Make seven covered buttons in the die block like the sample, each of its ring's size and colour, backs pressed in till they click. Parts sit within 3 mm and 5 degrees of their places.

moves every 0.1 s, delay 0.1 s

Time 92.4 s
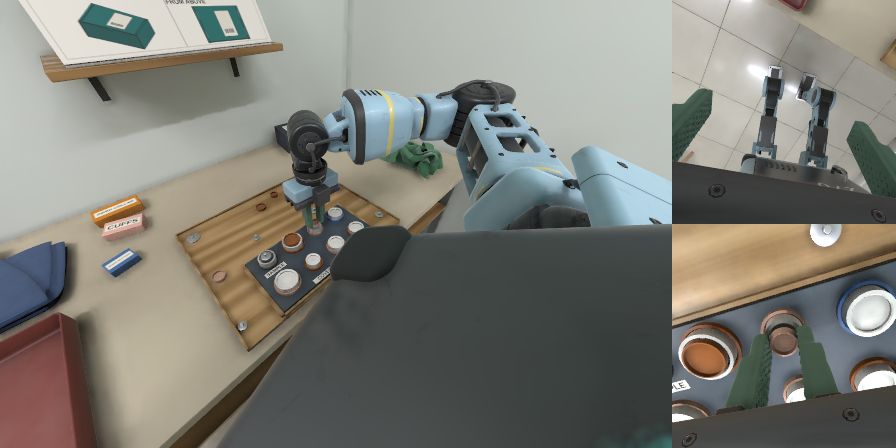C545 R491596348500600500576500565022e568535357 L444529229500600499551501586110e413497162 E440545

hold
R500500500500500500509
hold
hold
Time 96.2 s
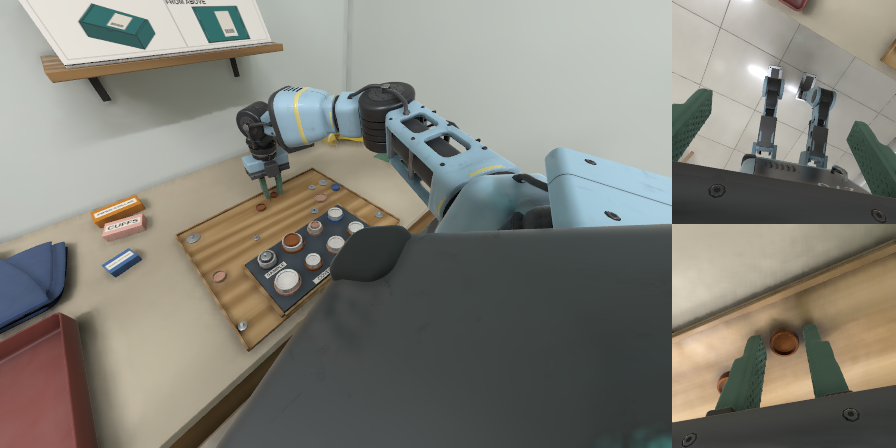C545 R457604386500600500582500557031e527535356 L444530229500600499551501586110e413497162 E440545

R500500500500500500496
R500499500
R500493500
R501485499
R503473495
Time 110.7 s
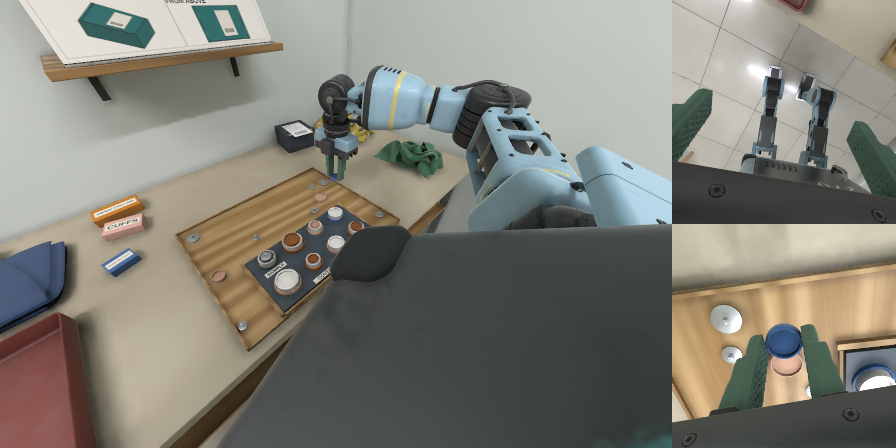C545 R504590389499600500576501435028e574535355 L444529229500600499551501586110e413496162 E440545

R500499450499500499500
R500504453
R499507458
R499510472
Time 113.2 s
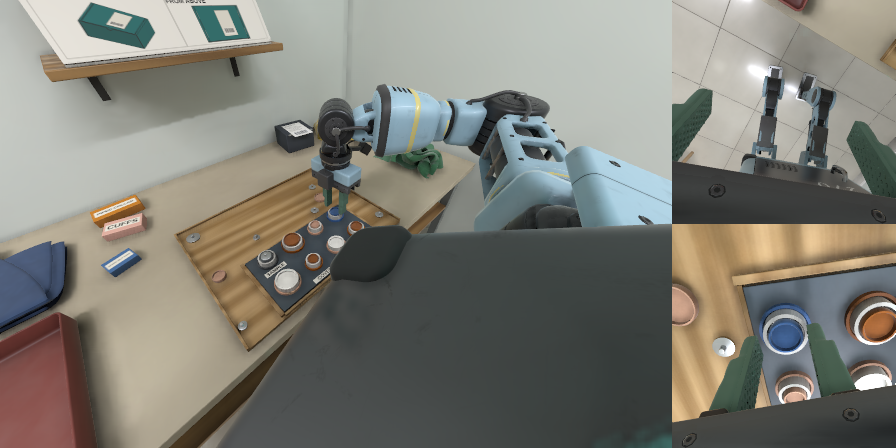C545 R504594361500600500576500435037e581538353 L444529229500600499551501586110e413496162 E440545

R485486530e482489506 Le500500501
R481496538500500500511
R481502538
R485508532
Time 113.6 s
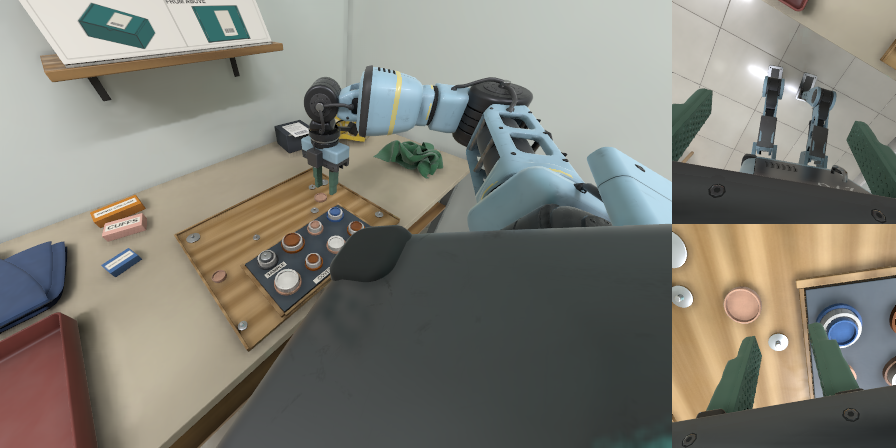C545 R497589374500600499576500435047e573534355 L444529229500600499551501586110e413497162 E440545

R490509521
R495510509
R499507503
hold
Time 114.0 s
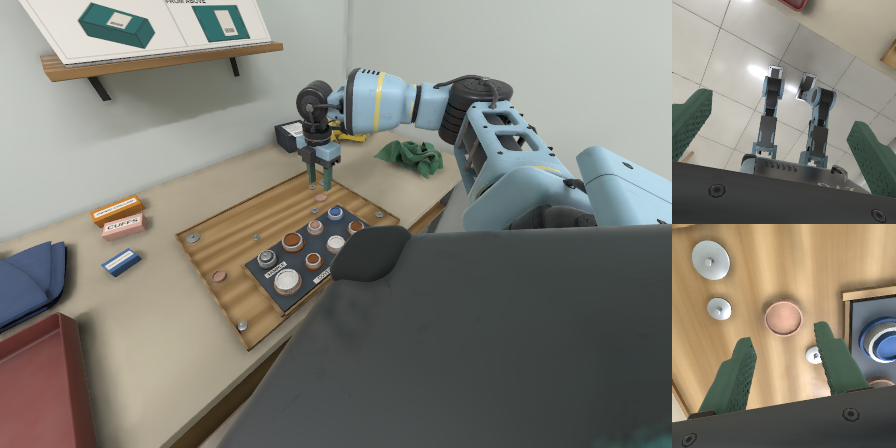C545 R493593382500600499576499435048e566533357 L444529229500600499551501586110e413497162 E440545

hold
hold
R500506499
R500512499
R500518500
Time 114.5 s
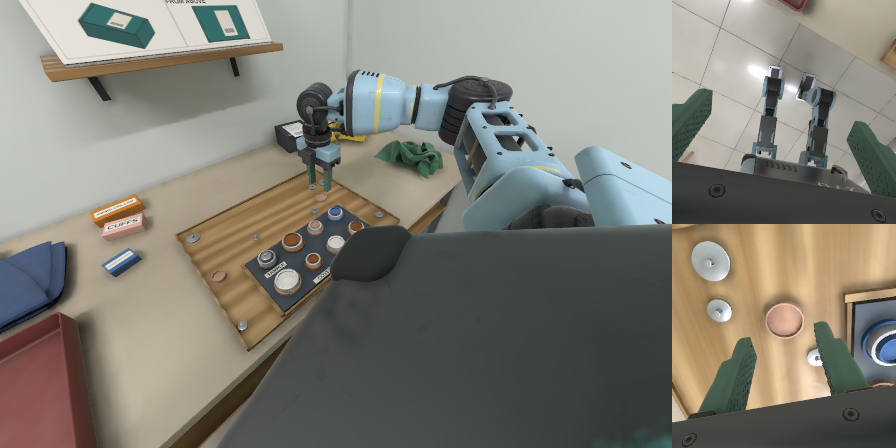C545 R493594382500600500576500435048e566534357 L444529229500600499551501586110e413497162 E440545

R500522500
R500518500
R500511500
hold
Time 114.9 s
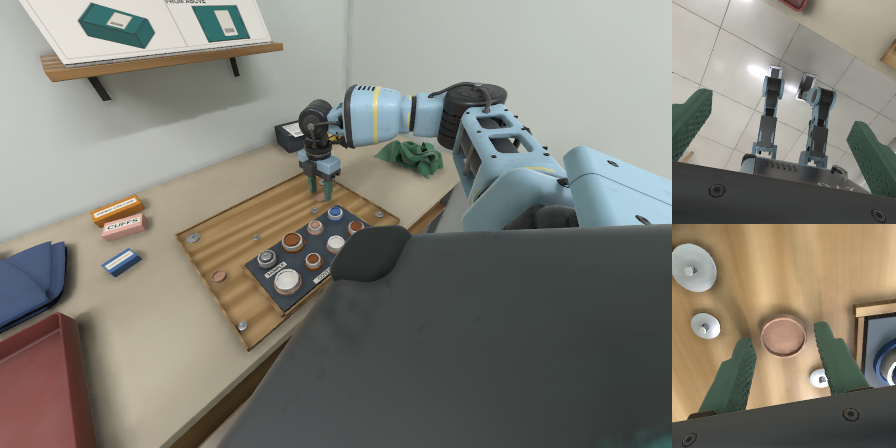C545 R493602382500600500576499435048e566536357 L444529229500600499551501586110e413497162 E440545

R500501500
R500500500500500500487
hold
hold
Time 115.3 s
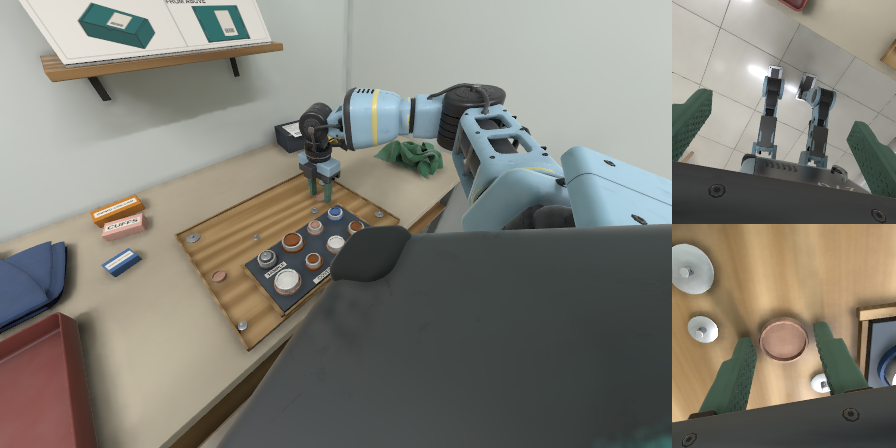C545 R493603382500600500576500435041e565536357 L444529229500600499551501586110e413497162 E440545

R500500500500500500496
R500499500
R500493500
R500485499
R499473494e503491499 Le500500500
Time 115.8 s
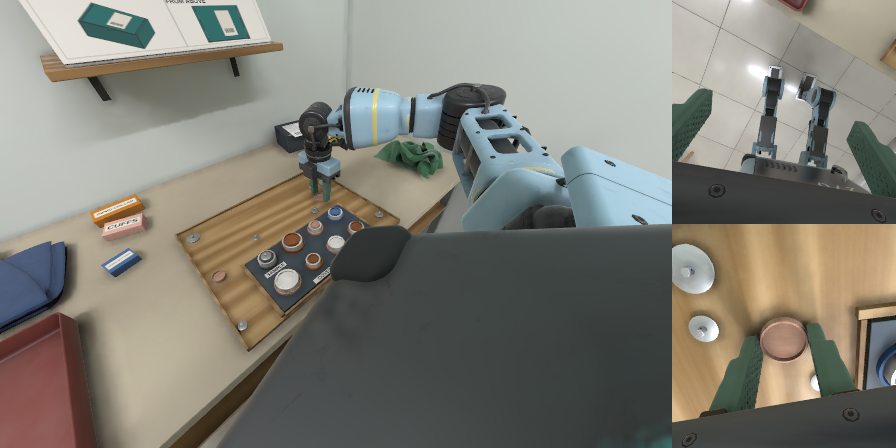C545 R493602382500600500576500435037e566536357 L444529229500600499551501586110e413497162 E440545

R498465486
R495472470
R492486456
R491495450
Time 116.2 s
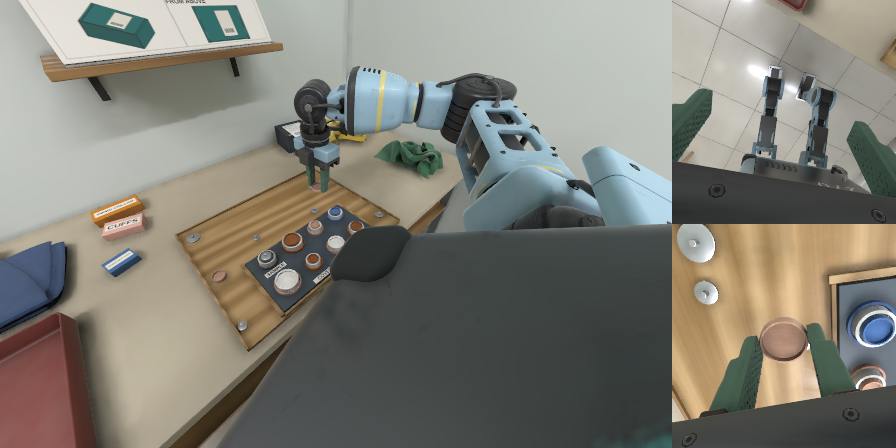C545 R492590375500600500576500435037e567533357 L444529229500600499551501586110e413497162 E440545

R490499448
R490501447e490494501
R490501447
R490500448
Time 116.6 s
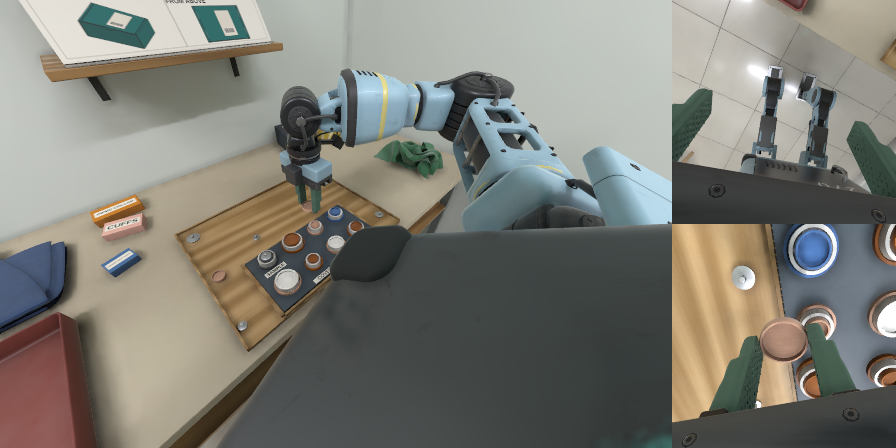C545 R487588352500600500576500435037e565531357 L444529229500600499551501586110e413497162 E440545

R490500447
R491500448
R491501449e469488500
R491503451e464488498
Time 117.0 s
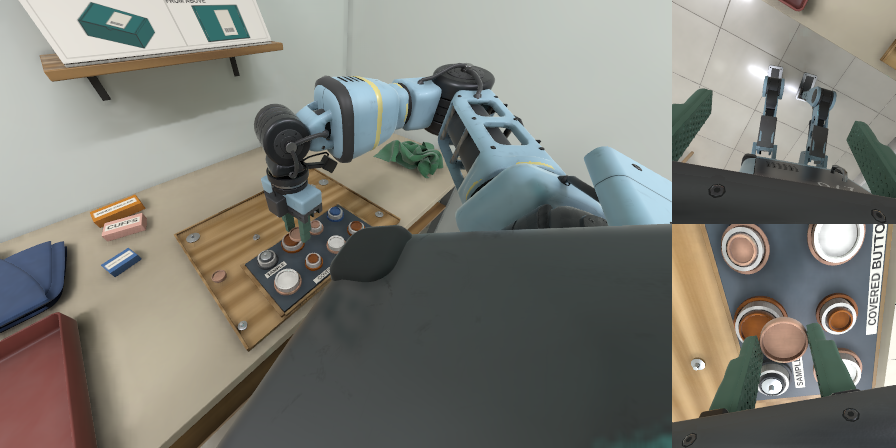C545 R483588329500600500576500435037e555528358 L444529229500600499551501586110e413497162 E440545

R491505457
R494509471
R497510486500500500500
R500507495
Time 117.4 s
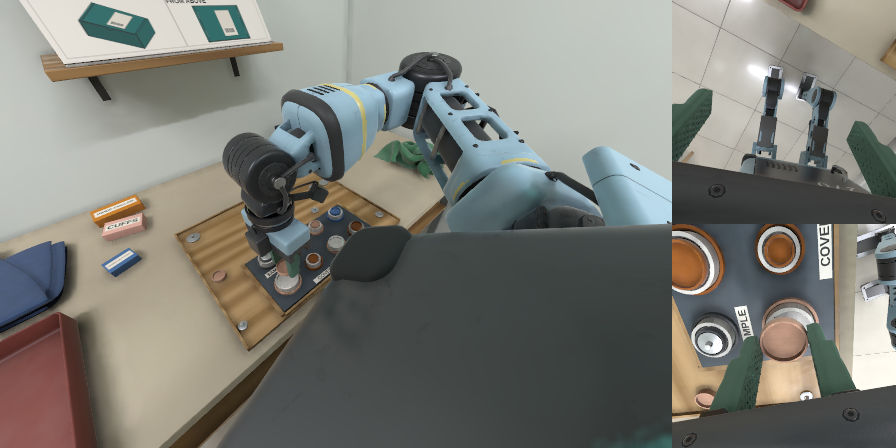C545 R480591311500600500576500435037e541525357 L444529229500600499551501586110e414497162 E440545

R500502499
hold
hold
R500504500
R500508500
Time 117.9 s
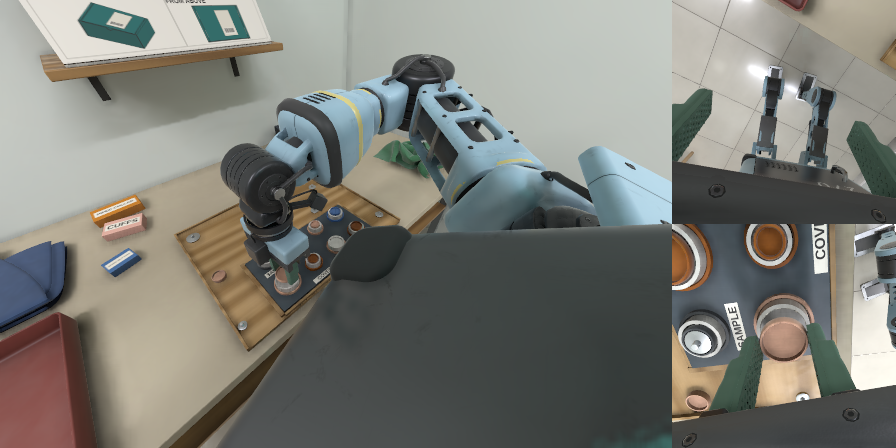C545 R479592309500600500576500435037e539526357 L444529229500600499551501586110e413497162 E440545

R500510500
R500509500
R499505501
R500503500
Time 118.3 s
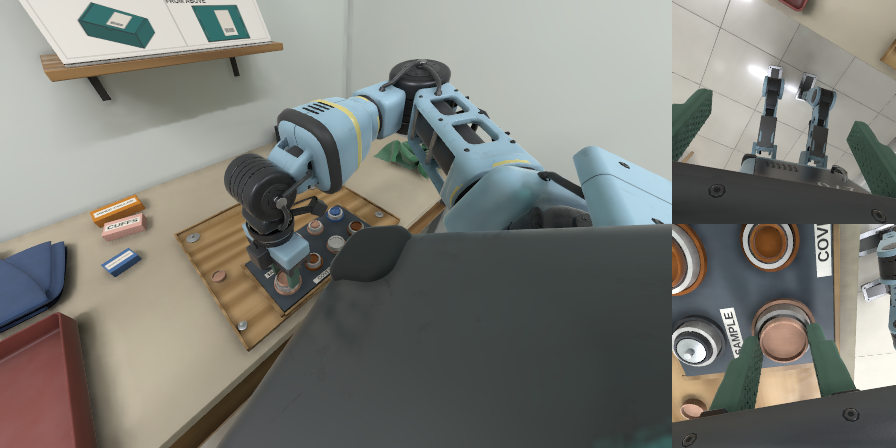C545 R479596309500600500576500435037e539528357 L444529229500600499551501586110e413497162 E440545

R500502500
R500501500500500500510
R500500500500500500509
hold
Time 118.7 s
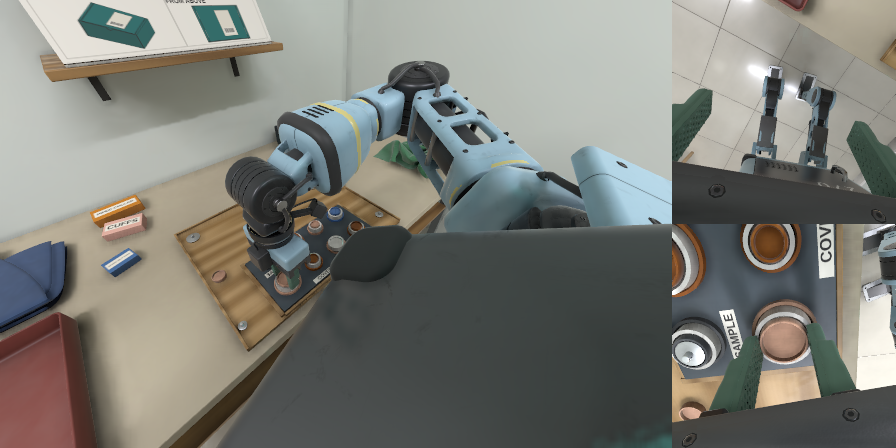C545 R479597309500600500576500435042e538528357 L444529229500600499551501586110e413497162 E440545

hold
R500499500
R500494500
R498488500
R488482501
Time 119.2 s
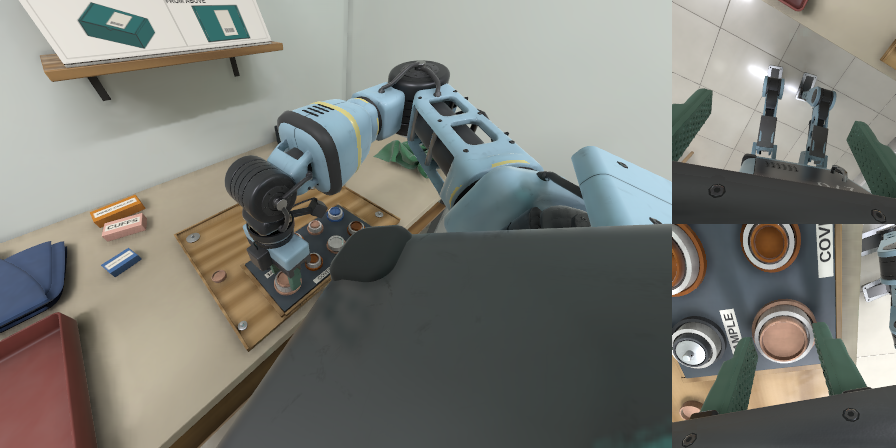C545 R479596309500600500576500435046e539528357 L444529229500600499551501586110e413497162 E440545

R476479503e483487495
R463486505e473489493
R454495506500500500493e465496491
R451500507e463498489
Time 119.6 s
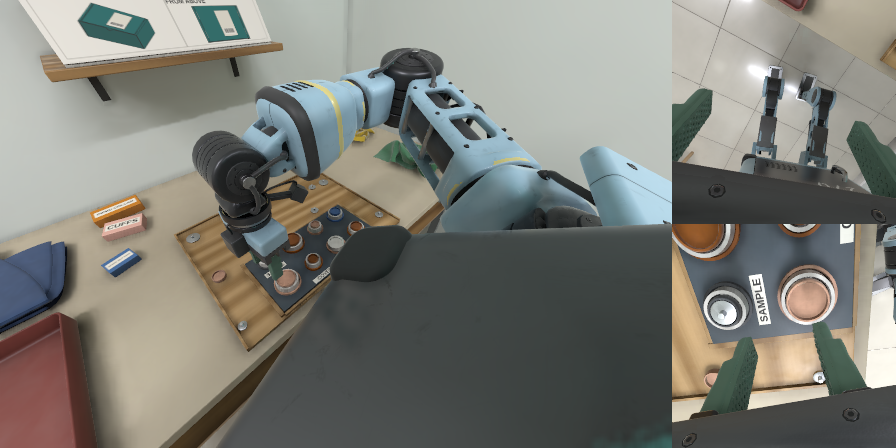C545 R469589311500600500576500435046e531523355 L444529229500600499551501586110e413497162 E440545

R451501507e463499487
R455503506e466503487
R462506505e473505489
R475510503e481506492
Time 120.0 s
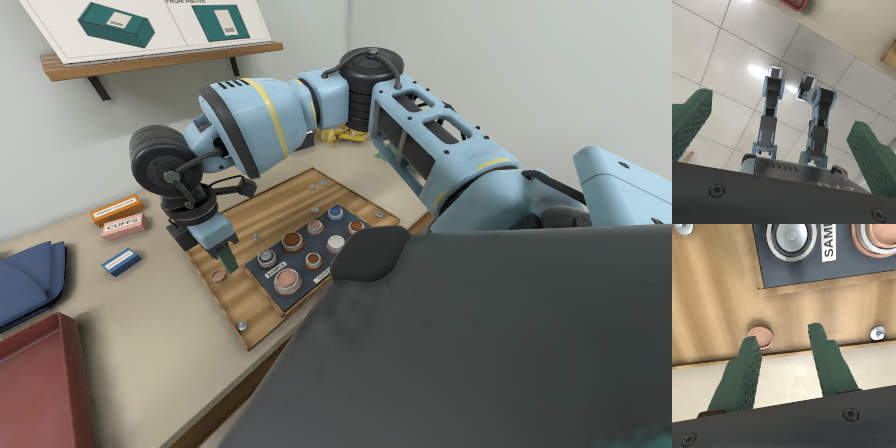C545 R448589314500600500576500435039e516523350 L444529229500600499551501586110e413497162 E440545

R488511502e490506496
R497507501500500500500e497503499
hold
hold
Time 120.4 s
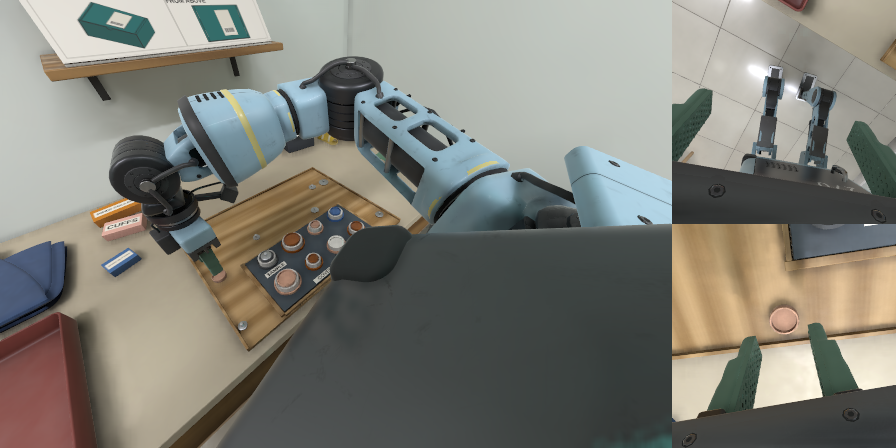C545 R441593315500600500576500435039e510525348 L444529229500600499551501586110e413497162 E440545

hold
R500506500
R500512500
R500519500
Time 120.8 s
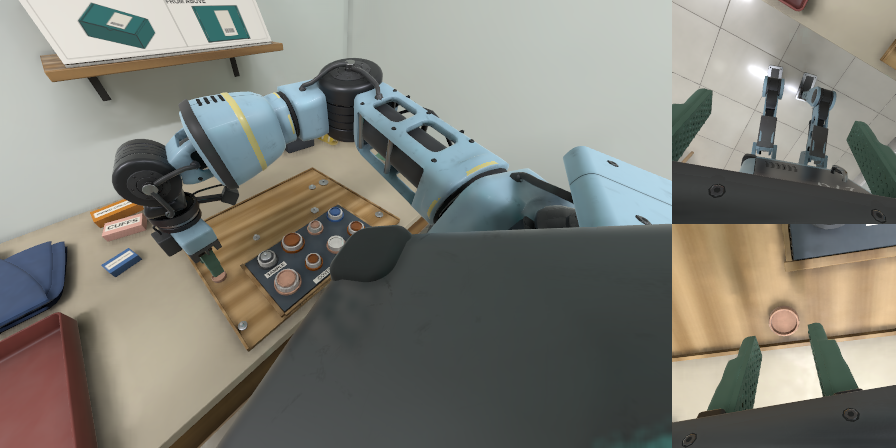C545 R441595315500600500576500435039e510526348 L444529229500600499551501586110e413497162 E440545

R500522500
R500518500
R500510500
R500505500
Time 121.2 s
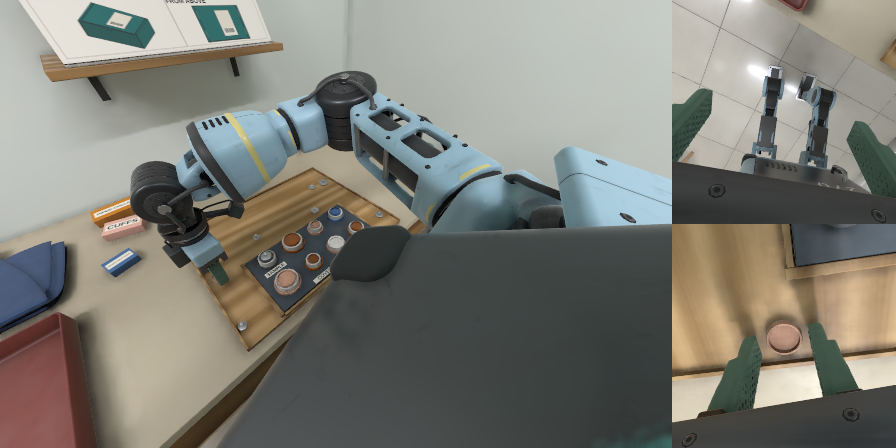C545 R441603314500600500576500435039e509530348 L444529229500600499551501586110e413497162 E440545

hold
hold
R500499500500500500487
hold
hold
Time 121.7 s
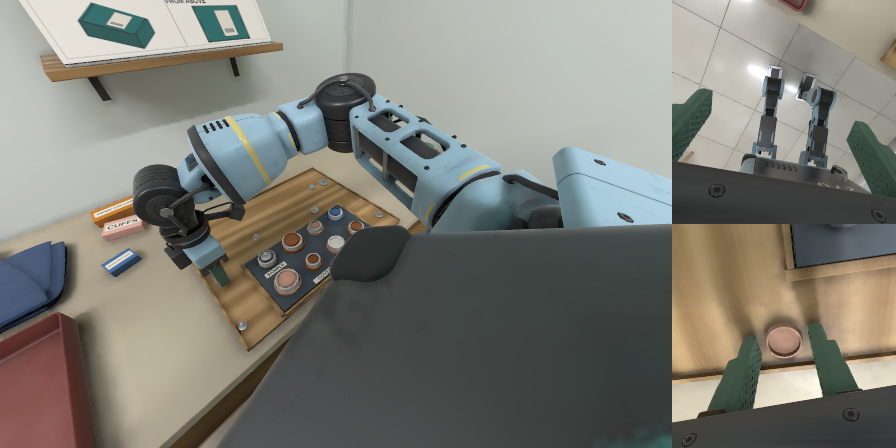C545 R441603314500600500576500435038e509531348 L444529229500600499551501586110e413497162 E440545

R501500500500500500497
R500499500
R500493500
R501484501
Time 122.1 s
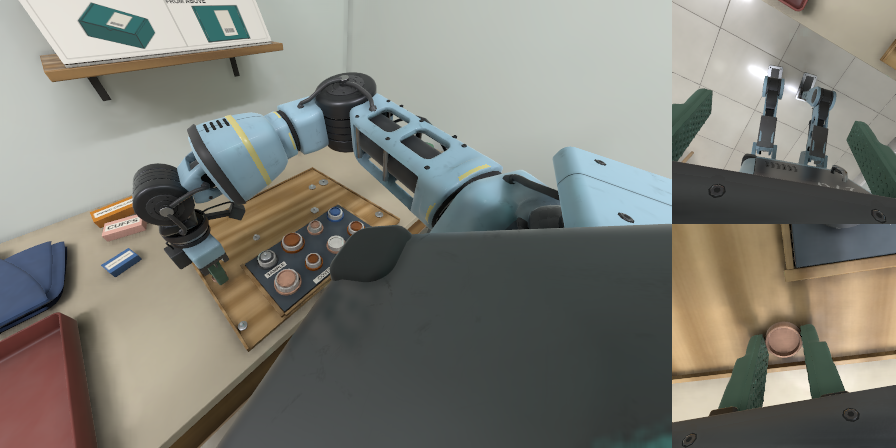C545 R441603314500600500576500435028e509531348 L444529229500600499551501586110e413497162 E440545

R508471503
R517464505e519479506
R532473509
R546488514
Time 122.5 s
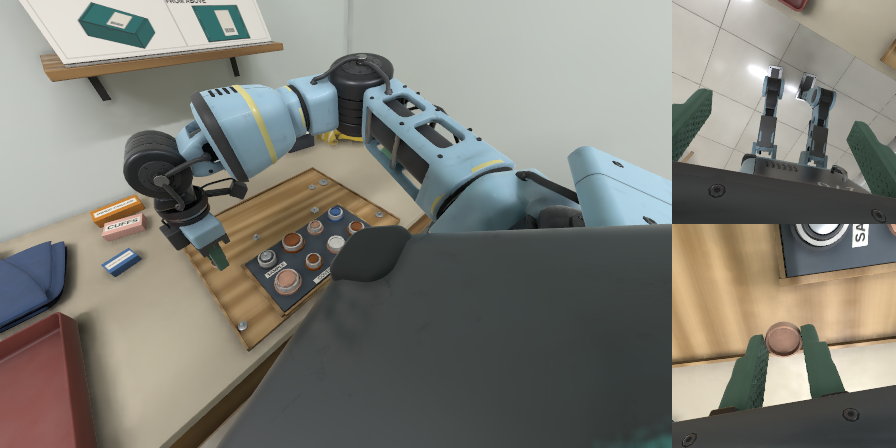C545 R447590316500600500576500435028e514525350 L444529229500600499551501586110e413497162 E440545

R552497516
R553500517
R553501516
R552501516
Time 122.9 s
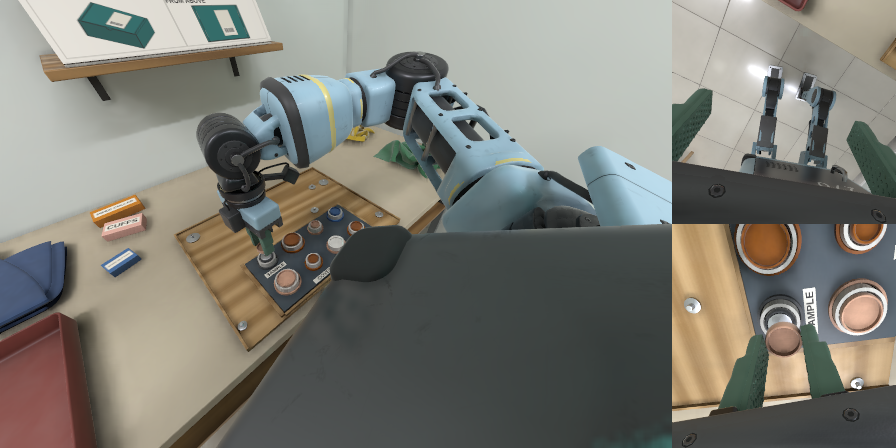C545 R470588323500600500576500435028e536525356 L444529229500600499551501586110e413497162 E440545

R552500516
R553501517
R550503516
R545506514
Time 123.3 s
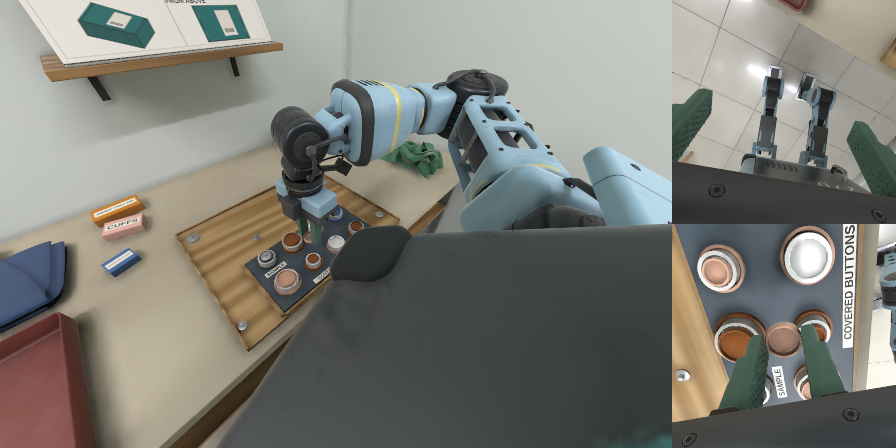C545 R493589330500600500576500435028e563531357 L444529229500600499551501586110e413497162 E440545

R530509509
R515510505
R505507502
hold
